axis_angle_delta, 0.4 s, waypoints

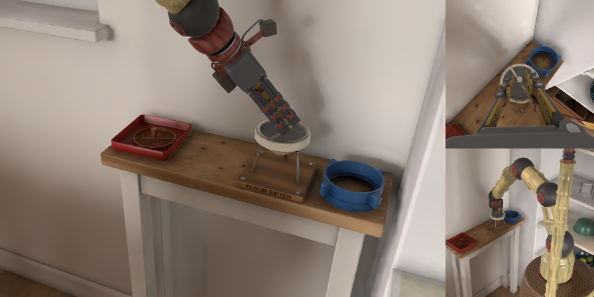R 690 -422 143, 33 -54 -77, -85 -52 0, 30. Camera -123 -457 538, 85 15 -50, 19 -98 3

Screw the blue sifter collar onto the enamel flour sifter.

position: -0.7 -1.9 4.4; rotation: 0.45 -0.43 -0.78 23.2; gripper: 7.0
